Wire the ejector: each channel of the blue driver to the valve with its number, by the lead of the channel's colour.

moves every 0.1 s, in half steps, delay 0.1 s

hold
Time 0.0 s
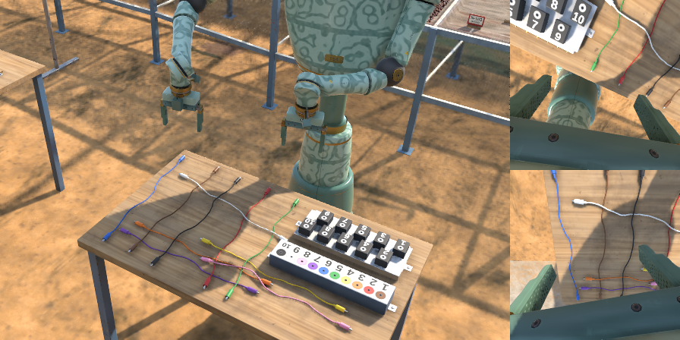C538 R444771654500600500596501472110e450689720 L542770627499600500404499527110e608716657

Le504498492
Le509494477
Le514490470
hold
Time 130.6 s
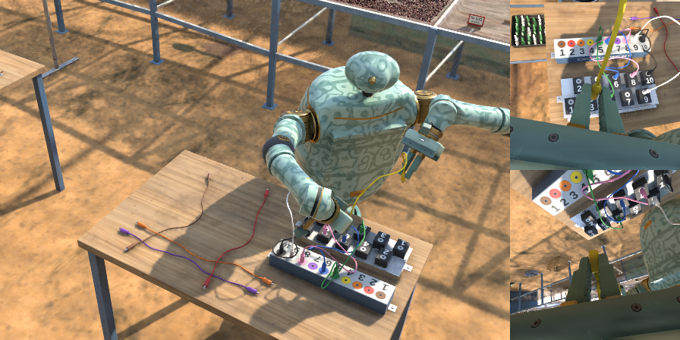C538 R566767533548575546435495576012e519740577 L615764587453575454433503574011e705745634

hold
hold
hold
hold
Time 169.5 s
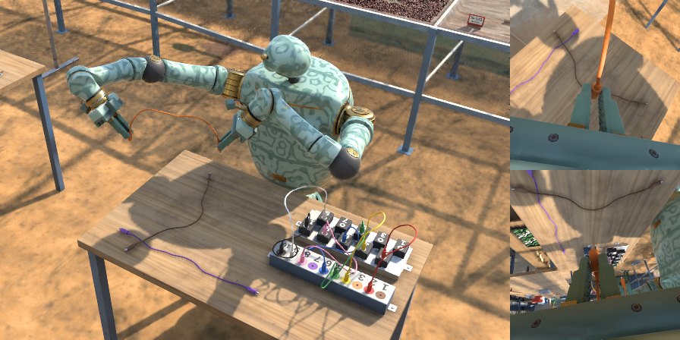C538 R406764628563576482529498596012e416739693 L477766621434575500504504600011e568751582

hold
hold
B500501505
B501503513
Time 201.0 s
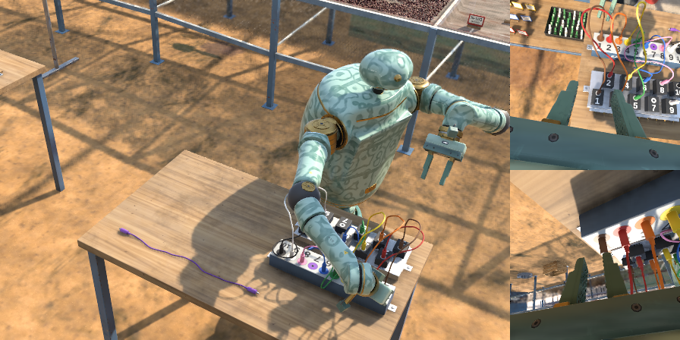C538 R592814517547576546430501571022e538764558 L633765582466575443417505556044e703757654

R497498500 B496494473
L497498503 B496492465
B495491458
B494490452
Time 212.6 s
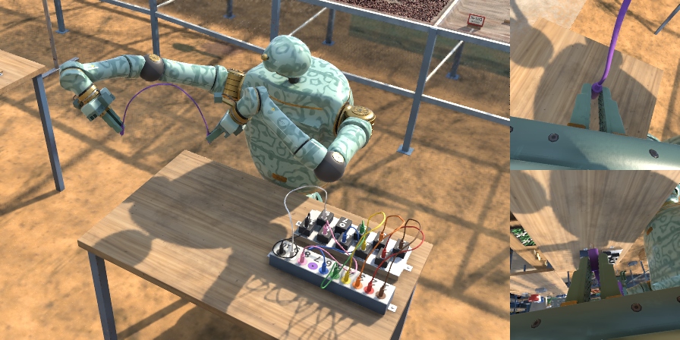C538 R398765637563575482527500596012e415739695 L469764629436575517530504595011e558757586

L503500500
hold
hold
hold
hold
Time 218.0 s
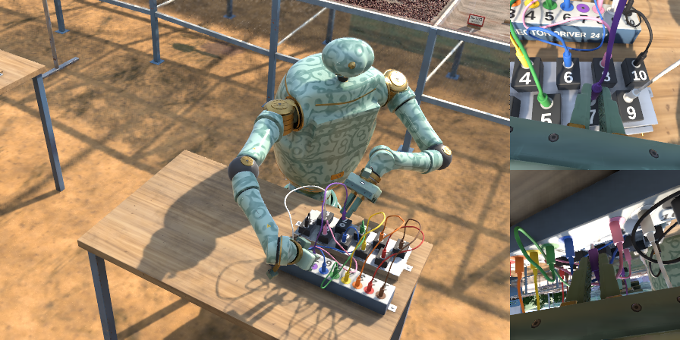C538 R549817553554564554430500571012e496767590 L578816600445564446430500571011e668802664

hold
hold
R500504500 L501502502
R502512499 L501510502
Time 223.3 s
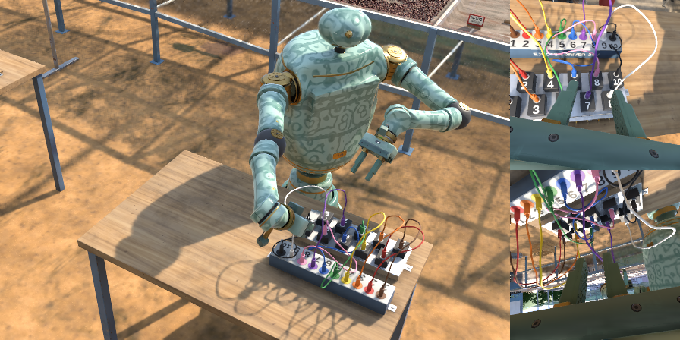C538 R541779549555565553429502571022e514743592 L587781609446564446430501571044e678764673

R497454505e502458509 L500468500e497454513
R498474504497500500500e502474506 L501482502e499470508
R500492503e501492502 L501496502e501488504
hold
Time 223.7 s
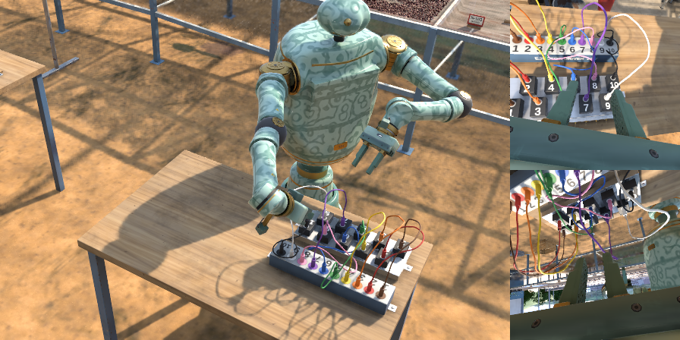C538 R540771550556565551430504571022e514735594 L587776609446564446430500571044e677755675

hold
hold
hold
R498496501500500500538
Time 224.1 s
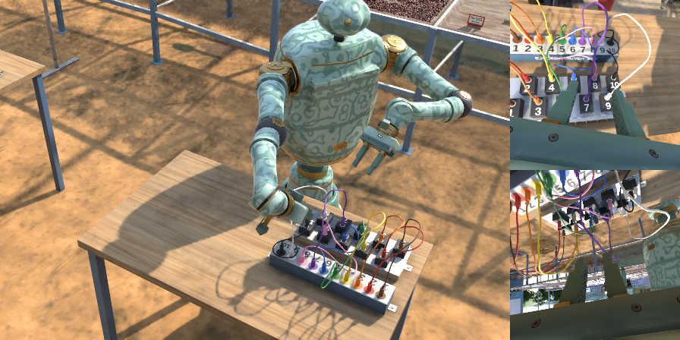C538 R540771549556565551430504571022e514735593 L587776609446564446430500571044e678755675

R500498500
hold
hold
hold
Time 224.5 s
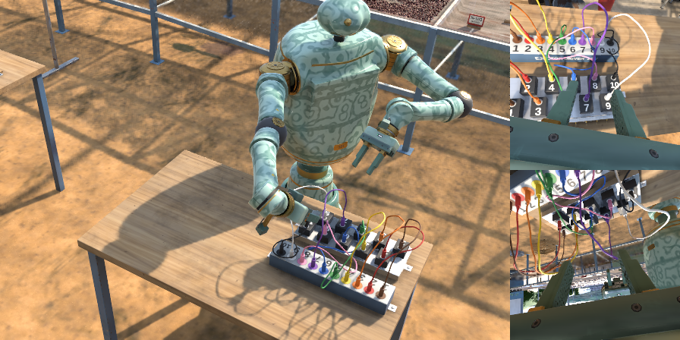C538 R540771549556565551430504571060e514735593 L587776609446564446430500571044e678755675

hold
hold
hold
hold
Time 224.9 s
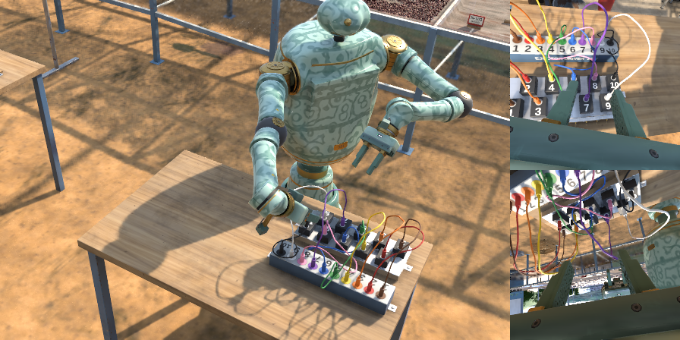C538 R540771549556565551430504571060e514735594 L587776609446564446430500571044e678755675

hold
hold
hold
hold
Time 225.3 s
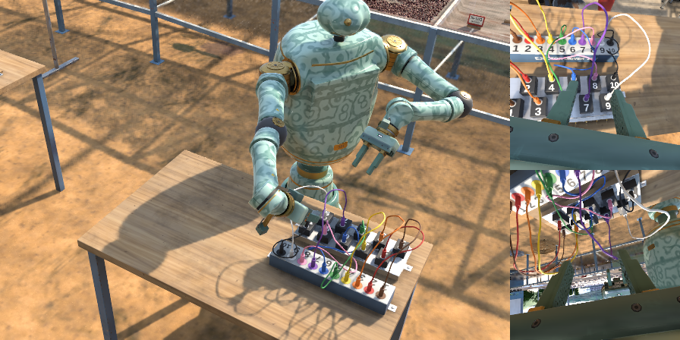C538 R540771549556565551430504571060e514735594 L587776609446564446430500571044e678755675

done
